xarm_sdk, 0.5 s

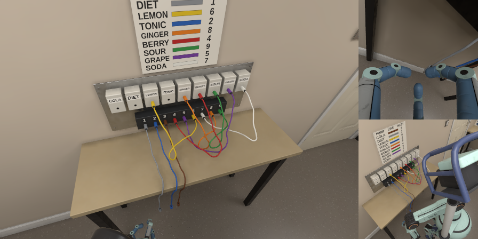R 314 273 599, 89 -24 -40, -23 -97 7, 30, tips 0 -23 133, 20 12 133, -20 12 133. Base. Camera 52 187 1515, 69 -20 -69, -28 -96 0
arm.set_servo_cartesian([314.4, 272.7, 599.1, 170.6, -66.1, -4.8])
arm.set_gripper_position(177)
arm.move_thumb(0.0, -22.7, 133.0)
arm.move_index(19.7, 11.5, 132.7)
arm.move_middle(-19.7, 11.5, 132.8)
base.move(0.0, 0.0, 0.0)

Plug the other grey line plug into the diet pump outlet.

arm.set_servo_cartesian([316.0, 211.6, 528.5, 107.7, -86.3, 57.1])
arm.set_gripper_position(179)
arm.move_thumb(0.0, -23.1, 133.0)
arm.move_index(19.6, 11.4, 132.7)
arm.move_middle(-19.9, 11.0, 132.9)
base.move(0.0, -0.1, 0.0)
